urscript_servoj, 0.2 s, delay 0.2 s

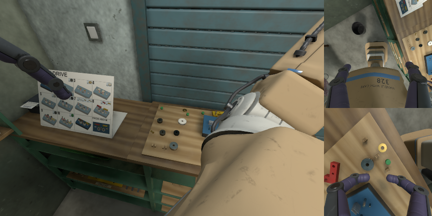R joints 22 138 -130 124 8 10 -12, -122 -548 65, 0 0 -100, 26 96 0, 34, tips 0 -25 130, 0 26 130. L joints 166 -19 -131 63 -2 93 -40, 280 -46 438, 0 0 -100, 0 -100 0, 126, tips 0 75 146, 0 -74 147. Torso joints 514. Base. Head -54 40. Camera 66 -73 543, 45 -62 -65, -81 -58 0
servoj([0.3873, 2.4099, -2.2758, 2.1671, 0.1362, 0.1760, -0.2169]) # right
rq_move(186) # right
set_thumb([0.000, -0.025, 0.130]) # right
set_index([0.000, 0.026, 0.130]) # right
servoj([2.8905, -0.3256, -2.2806, 1.1022, -0.0271, 1.6209, -0.6926]) # left
rq_move(0) # left
set_thumb([0.000, 0.075, 0.146]) # left
set_index([0.000, -0.074, 0.147]) # left
set_torso([0.514])
set_base([0.000, 0.000, 0.0000])
set_head([-0.9484, 0.7004])

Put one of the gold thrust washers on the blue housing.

servoj([0.5562, 2.4097, -2.5528, 2.1072, 0.1935, 0.1664, -0.4942]) # right
set_thumb([0.000, -0.026, 0.130]) # right
servoj([2.8916, -0.3256, -2.2807, 1.1022, -0.0270, 1.6210, -0.6926]) # left
set_base([0.000, 0.000, 0.0003])
set_head([-0.9472, 0.7005])
